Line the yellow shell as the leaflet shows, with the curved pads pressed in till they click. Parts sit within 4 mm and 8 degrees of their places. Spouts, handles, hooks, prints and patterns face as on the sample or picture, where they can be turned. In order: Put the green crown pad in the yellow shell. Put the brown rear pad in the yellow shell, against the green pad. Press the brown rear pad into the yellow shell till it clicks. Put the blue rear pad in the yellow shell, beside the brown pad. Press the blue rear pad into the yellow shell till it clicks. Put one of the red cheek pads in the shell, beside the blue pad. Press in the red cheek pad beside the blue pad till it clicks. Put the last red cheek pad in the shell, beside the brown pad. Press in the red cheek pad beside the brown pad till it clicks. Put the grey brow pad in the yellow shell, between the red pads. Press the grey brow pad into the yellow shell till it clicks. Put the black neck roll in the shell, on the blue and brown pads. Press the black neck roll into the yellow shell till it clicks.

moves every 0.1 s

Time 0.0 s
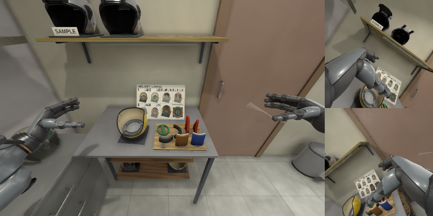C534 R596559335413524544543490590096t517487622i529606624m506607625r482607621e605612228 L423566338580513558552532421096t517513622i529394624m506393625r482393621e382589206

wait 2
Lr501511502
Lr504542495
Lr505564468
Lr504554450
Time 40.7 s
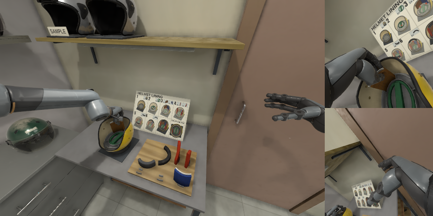C534 R596559335413524544543490590096t517487622i529606623m506607625r482607621e605612229 L437616385493598520490520402014t517469623i525437624m506440625r486457556e399529286

Lt500501500
hold
L500499501m500496501
L500497501
L499495501m500495501
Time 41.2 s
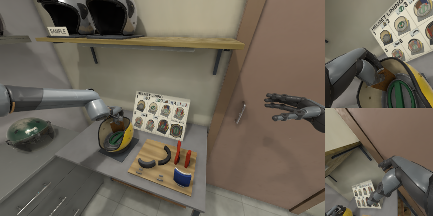C534 R596559335413524544543490590096t517487622i529606623m506607625r482607621e605612229 L437615385493598520490520402016t517470623i525438624m506439624r486457556e399528286

L499493501m500496501
L499491502499498499500m500498500r500501502
L499492503496495497500i500499501r500502506
L498494505494492495500m500501500r500503506
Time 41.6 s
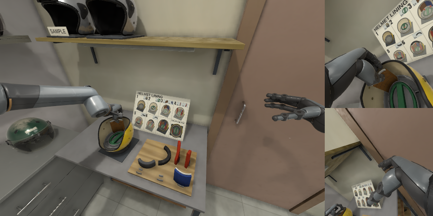C534 R596559335413524544543490590096t517487622i529606623m506607625r482607621e605612228 L437613386494598519493519402018t517470623i525438624m506435625r486458557e399528285

L497497505494492496500m500501500r500502507
L497498504495493497500i500499500r500501505
L498499502497496498500r500500504
hold
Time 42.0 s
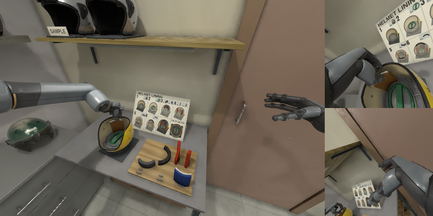C534 R596559335413524544543490590096t517487622i529606623m506607625r482607621e605612228 L436611387498599510505510401018t517470623i525436625m506436625r487460565e400529287

hold
Lt500498500i500503500m500503500
L501499500t500495500i500505500m500506500
hold
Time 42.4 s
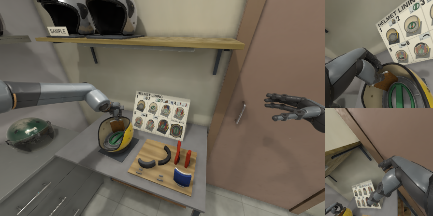C534 R596559335413524544543490590096t517487622i529606623m506607625r482607621e605612228 L436611387498599510505510401012t517468624i525439625m506439625r487460566e400529287

Lt500496500i499505500m500506500
Lt500496500i499505500m500506500
Lt500496500i499505500m500506500
Lt500496500i499506500m500506500
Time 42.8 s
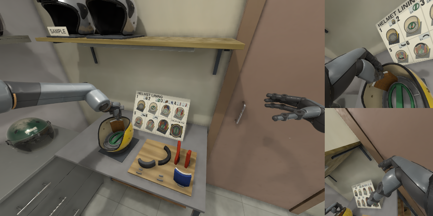C534 R596559335413524544543490590096t517487622i529606623m506607625r482607621e605612228 L436611387498599510505510401001t517463624i524444625m506446625r487460566e400529287

Lt500496500
Lt500496500
Lt500498499i500503499m500502499
Lt501487495i499508497m500506496r500500498
L499502500t503475489i499515494m500512493r500500497
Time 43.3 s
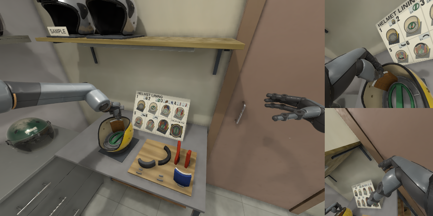C534 R596559335413524544543490590096t517487622i529606623m506607625r482607621e605612228 L436611387498599510505510401000t517460623i524448625m506450624r487460566e400529287

L499505500t502481492i499511495m500508495
L500506500t501491497i499506498m500503499r500500497
L499507499t500500499i500502499m500498501r500500497
L499509499t502489496i499507497m500503499
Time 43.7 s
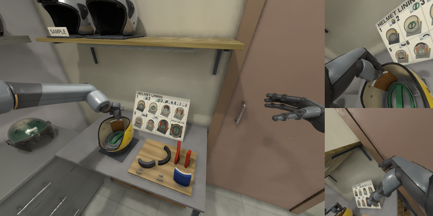C534 R596559335413524544543490590096t517487622i529606623m506607625r482607621e605612229 L436612388498599511505511401000t517458623i524448625m506452622r487460562e400529287

L499512499t504476489i499515493m500509495r500500497
L498514499t505467483i499518491m500512493
L497515499r500499497
L497517499t505471484m500512494
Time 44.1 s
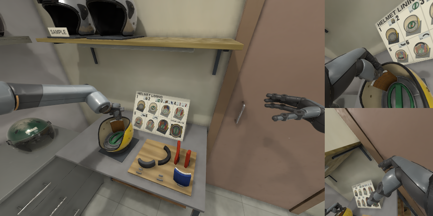C534 R596559335413523544543490590096t517487622i529606623m506607625r482607621e605612229 L436613388498599511505511401000t517456622i524448625m506455621r487460559e400530288

L497518499t504476488i499517493m500509496
L497520499t503480491i499514494m500507498r500499499
L496522499t502485494i499512496m500504500r500499500
L496524500t502490497i499509497m500501501r500499501
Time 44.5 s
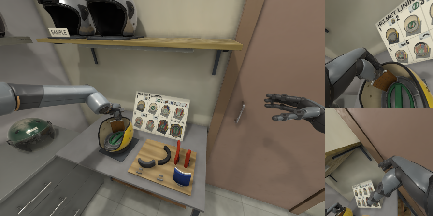C534 R596558335413523544543490590096t517487622i529606624m506607625r482607621e604612230 L436613389499599512505512401000t517456622i524448625m506457621r487458557e400530289

L495527500t501495499i499507498m500498502r500500503
L495529499t500499499i500504498m500497502r500501503
L498505505499500500500t500498499r500501503
L498504505499500500500m500497503r500501503
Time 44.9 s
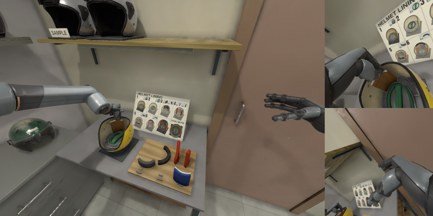C534 R596559335413523544543490590096t517487622i529606623m506607625r482607621e604612230 L436613389498599513505513401000t518457622i524450625m506456621r487459561e400530289

L499506504
Li500501499m500495502
Lt500495499r500500501
Lt500494499i500502499m500496502
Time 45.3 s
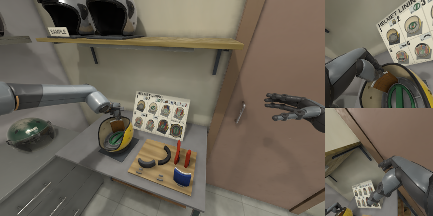C534 R596558335413524544543490590096t517487622i529606623m506607625r482607621e605612229 L436612389499599513505513401000t517459623i524450625m506456621r487459563e400530288

R499501502 Lt501491498i500504498m500498502
L498505501t501492498r500500499
L498503501t501495498i500503498m500497502
L499500501t500496499i500502499m500496502r500500499
L499497501r500500501
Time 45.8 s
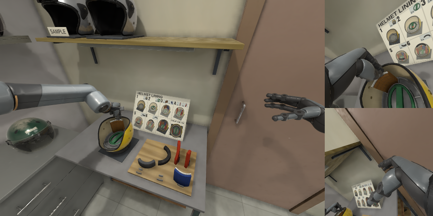C534 R596559335413524544543490590096t517487622i529606623m506607625r482607621e605612229 L436612388499599512505512401000t517458623i524449625m506455622r487459562e400530287

L499496501t501493498i500504498m500498501
Lt500494498i500503498m500498501
Lt500495498m500497501
Lm500498501
